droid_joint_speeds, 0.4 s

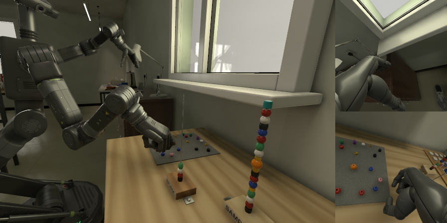R joints 19 20 67 105 16 -97 -9, 301 -632 51, 16 15 -97, 64 -77 -1, 14, tips 17 26 106, 17 68 107, 6 44 74, -10 41 64, -22 40 58. L joints 116 3 -80 82 73 -97 77, 496 -86 363, 0 0 -100, -100 0 0, 96, tips 15 12 123, 21 -106 124, 4 -106 125, -13 -107 122, -28 -104 102. Torso joints 243. Camera -2 -1010 315, 65 72 -25, 74 -67 2

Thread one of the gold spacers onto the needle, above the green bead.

[0.24, -0.32, -0.67, 0.09, -0.80, 0.18, 0.64, 0.85, 0.000, 0.000, 0.000, 0.000, 0.000, 0.000, 0.000, 0.000, 0.000, 0.000, 0.000, 0.000, 0.000, 0.000, 0.000, 0.00, 0.00, 0.00, 0.00, 0.00, 0.00, 0.00, 0.00, 0.000, 0.000, 0.000, 0.000, 0.000, 0.000, 0.000, 0.000, 0.000, 0.000, 0.000, 0.000, 0.000, 0.000, 0.000, 0.001]
